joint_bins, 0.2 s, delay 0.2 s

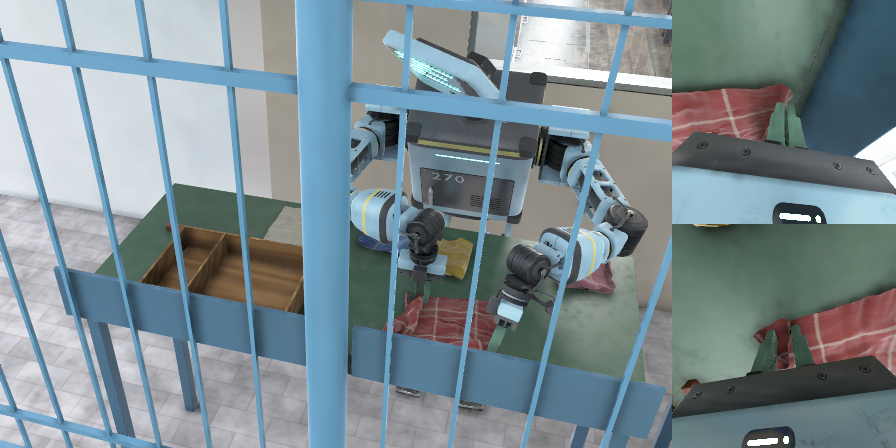R joints 116 19 -84 91 85 -94 -109, 524 -51 14, 0 0 -100, -1 100 0, 21. L joints 114 29 -78 77 72 -69 135, 699 139 49, 43 -22 -87, 90 0 44, 2. Torso joints 341. Base. Camera 1865 113 1170, -79 -22 -58, -27 96 0

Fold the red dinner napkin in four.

128 129 128 129 128 128 128 28 128 128 128 128 128 128 128 0 128 128 128 128
